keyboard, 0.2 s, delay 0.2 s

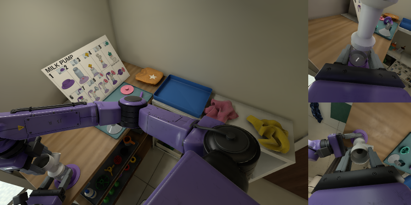R -363 474 155, -1 100 1, -13 -1 99, 50. L -362 601 153, -2 33 94, 100 0 2, 53. Base. Camera 1403, 0 75 66, 100 0 0

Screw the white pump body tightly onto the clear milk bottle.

R> e24 x12 L> x13
